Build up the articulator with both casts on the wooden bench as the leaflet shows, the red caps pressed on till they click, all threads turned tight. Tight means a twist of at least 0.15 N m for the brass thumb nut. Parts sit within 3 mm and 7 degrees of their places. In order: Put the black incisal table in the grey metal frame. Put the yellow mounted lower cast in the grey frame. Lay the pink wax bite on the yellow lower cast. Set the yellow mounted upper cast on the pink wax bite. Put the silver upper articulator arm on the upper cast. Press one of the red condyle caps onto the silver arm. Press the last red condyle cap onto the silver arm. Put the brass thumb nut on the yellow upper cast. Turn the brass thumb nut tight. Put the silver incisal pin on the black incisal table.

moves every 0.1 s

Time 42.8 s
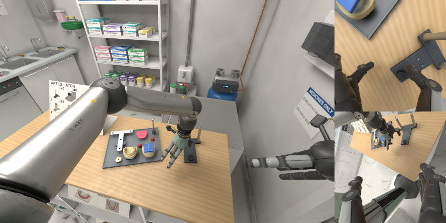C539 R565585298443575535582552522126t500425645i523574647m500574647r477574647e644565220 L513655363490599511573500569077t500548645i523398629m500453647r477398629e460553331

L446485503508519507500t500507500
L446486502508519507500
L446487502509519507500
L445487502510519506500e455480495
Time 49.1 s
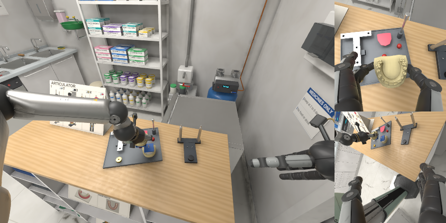C539 R566585298443575535582552522126t500425645i523574647m500574647r477574647e645565220 L469639371505582557600500492065t500544645i523421645m500461646r477421645e398549320

L553504505500503500500
L552505504500503500500e552500522
L552505505500504500500
L552505506501504500500
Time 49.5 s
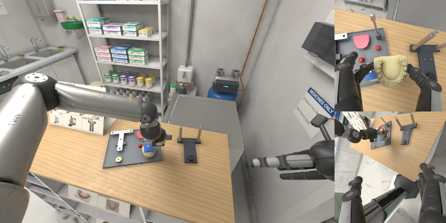C539 R566585298443575535582552522126t500425645i523574647m500574647r477574647e645565220 L492641373507583556599500487065t500544645i523421645m500461646r477421645e420549329

L553506505501503500500
L552506505500503500500
L552507505500504500500
L549511505
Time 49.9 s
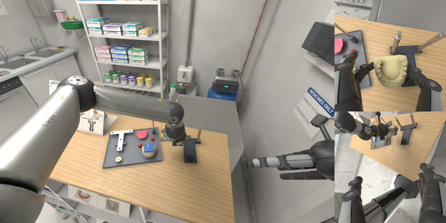C539 R565585298443575535582552522126t500425645i523574647m500574647r477574647e644565220 L516645376510583556598501482065t500544645i523421645m500461646r477421645e441553333

L546516505501503499500
L534520504
L520523502500502499500
L508520500
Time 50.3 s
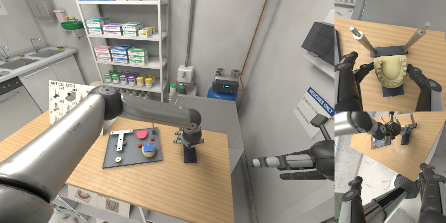C539 R565585298443575535582552522126t500425645i523574647m500574647r477574647e644565220 L532654378512582555598500479065t500544645i523421645m500461646r477421645e456560332

L500513499
L498506499
hold
hold
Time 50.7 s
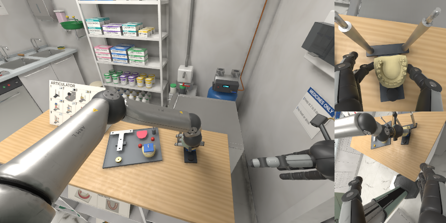C539 R565584298443575535582552522126t500425645i523574647m500574647r477574647e644565220 L533658378512582555598500479065t500544645i523421645m500461646r477421645e457563331

hold
hold
hold
L497498499
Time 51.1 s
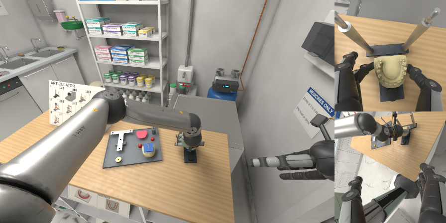C539 R565585298443575535582552522126t500425645i523574647m500574647r477574647e644565220 L532658378512582555598500479065t500544645i523421645m500461646r477421645e457563331

L497498499
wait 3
L498498499
L498499499
L498501499
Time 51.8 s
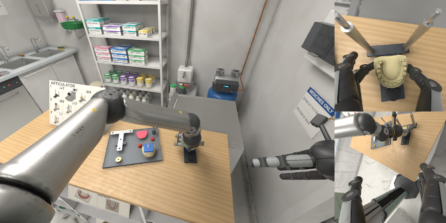C539 R565585298443575535582552522126t500425645i523574647m500574647r477574647e644565220 L532658378512582555598500479065t500544645i523421645m500461646r477421645e457563332

L498503498
L498504499
L499504499
L499504499
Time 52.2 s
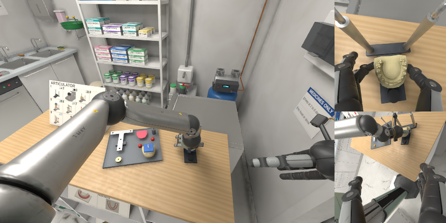C539 R565585298443575535582552522126t500425645i523574647m500574647r477574647e644565220 L532660378512582555598500479065t500544645i523421645m500461646r477421645e457564331

L498504499
L498504499
L499504499
L499498499
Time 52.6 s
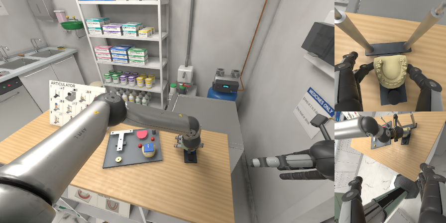C539 R565584298443575535582552522126t500425645i523574647m500574647r477574647e644565220 L532661378512582556598500479065t500544645i523421645m500461646r477421645e457565332

hold
L499499500
hold
hold
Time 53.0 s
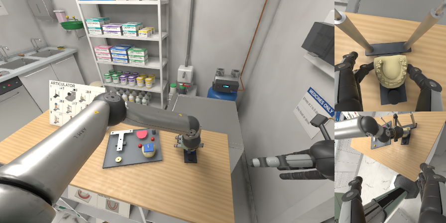C539 R565585298443575535582552522126t500425645i523574647m500574647r477574647e644565220 L532661378512582555598500479065t500544645i523421645m500461646r477421645e457565331

hold
L498498499t500481497m500529493
Lt500493500m500511499
L499498499t500501500m500500501
Lm500499500
hold
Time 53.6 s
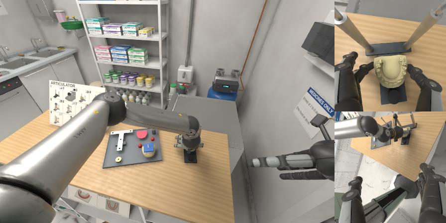C539 R565585298443575535582552522126t500425645i523574647m500574647r477574647e644565220 L532661378512582555598500479069t500546645i523421645m500459647r477421645e457565331

Lt500501500m500500499
Lt500502501m500498500
Lt500508501i500493497m500494500r500493497
Lt500511500i500487493m500490500r500487493
Li500486492m500491500r500486492
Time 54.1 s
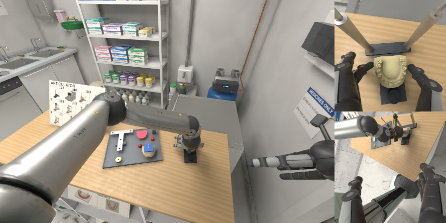C539 R565585298443575535582552522126t500425645i523574647m500574647r477574647e644565220 L532661378512582555598500479078t500550646i523418643m500455647r477418643e457565331

L499498499t500506499i500482487m500501500r500482487
L499494499t500500499
L499489499t500495500
L498480499t500491500
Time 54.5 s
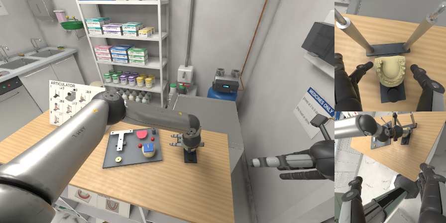C539 R565585298443575535582552522126t500425645i523574647m500574647r477574647e644565220 L532659378512582555598500479085t500556645i523398630m500453647r477398630e457563332

L497470500t500495500
L493460502500499501500t500496500m500501500
L486457503498498501500t500497500
L473465508497496501500t500496500
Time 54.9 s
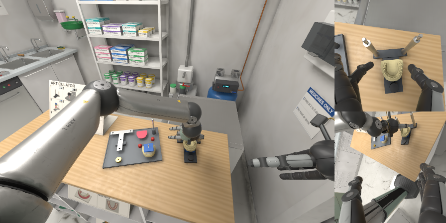C539 R565585298443575535582552522126t500425645i523574647m500574647r477574647e644565220 L529643379511583555598500480078t500550645i523397629m500454647r477397629e453554332

L460479513495495501500t500495500i500501501m500509499r500501501
L454495515494494501500t500500499i500499500m500501500r500499500
L452507516494494501500t500499500m500502500
L453514515494494502500m500496500
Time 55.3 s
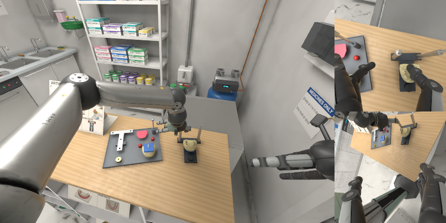C539 R565584298443575535582552522126t500425645i523574647m500574647r477574647e644565220 L511640385506587549599500488072t500548645i523397629m500457647r477397629e440551333

L453516515495494502500
L454516515495494501500
L453516515494494500500
L453516515494494500500
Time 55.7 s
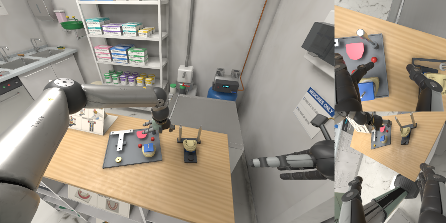C539 R566585298443575535582552522126t500425645i523574647m500574647r477574647e644565220 L491647392500591541600502497074t500547645i523398630m500455646r477398630e429555332

L453516515495494501500
L454516515495494501500
L456515514495494500500
L462513512495495500500
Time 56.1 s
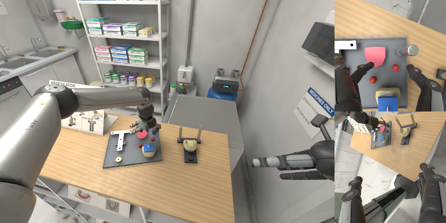C539 R566584298443575535582552522126t500425645i523574647m500574647r477574647e645565220 L474654398496594535600503505074t500547645i523398630m500455646r477398630e422558330

L469510510496496500500
L479506506498497500500
L487503503499498500500
L494501501
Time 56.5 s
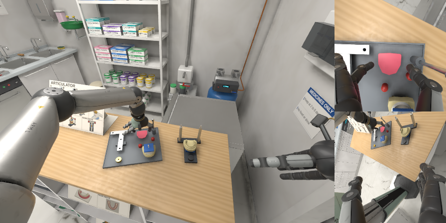C539 R566584298443575535582552522126t500425645i523574647m500574647r477574647e645565220 L462658402494595529599503510074t500547645i523398630m500455646r477398630e421560330

hold
hold
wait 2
L501499498
hold
